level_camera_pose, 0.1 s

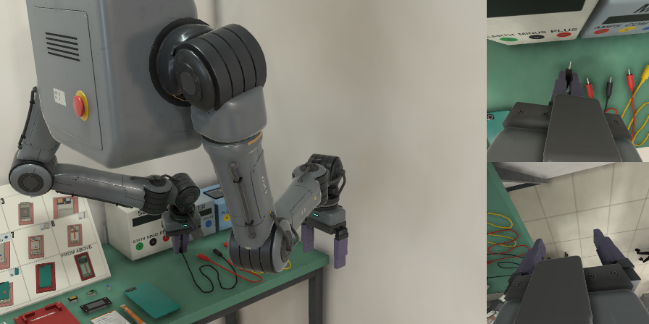R 164 650 1270, 0 100 0, 60 0 -80, 94. L -200 723 1483, -14 93 35, 93 0 37, 11. Base. Camera 764, -1 31 95, 100 4 0
R541663568500600500560500420094 L450681621486593535593500537011 B500500500

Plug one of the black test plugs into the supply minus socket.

R541663567 L446678621482593533588500548000
